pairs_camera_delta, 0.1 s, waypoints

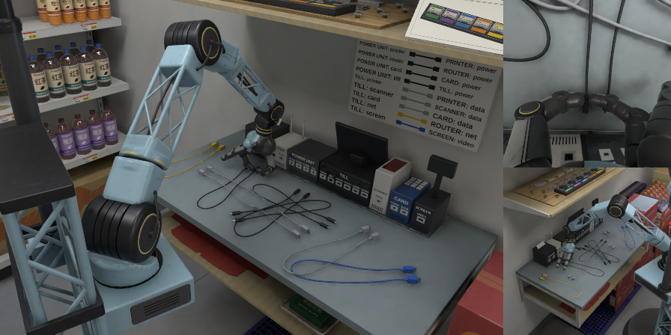R 11 13 1702, -18 80 57, -84 -42 33, 7, tips 0 -17 157, 30 125 157, 0 13 160, -30 125 157. Base. Camera 851, 2 -87 -49

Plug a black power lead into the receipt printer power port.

position x=-1 y=+2 z=+1 rotation rx=+0.5 ry=+0.0 rz=+0.8 grip=-7 thumb thumb_x=+0 thumb_y=+5 thumb_z=-2 index index_x=+0 index_y=-3 index_z=+3 middle middle_x=+0 middle_y=-9 middle_z=-5 ring ring_x=+0 ring_y=-2 ring_z=+2 | base forward=+0 left=+0 turn_left=+0.0
